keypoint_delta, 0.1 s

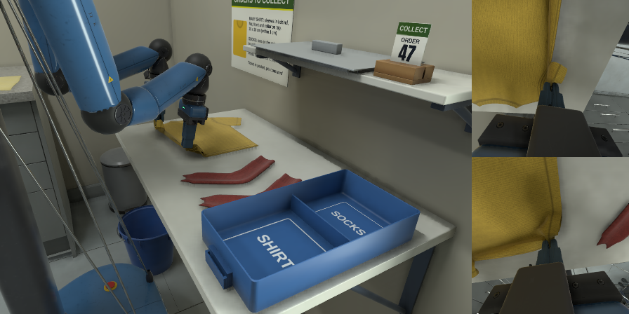R -141 392 893, -17 98 -9, 47 0 -88, 4. L -261 378 1077, -10 99 -5, -88 -11 -47, 4. Base. Camera 1257, 1 44 90, 100 -1 0

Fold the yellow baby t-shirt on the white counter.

R506499503500501500500501500 L507497503510502507502499503 B500500500
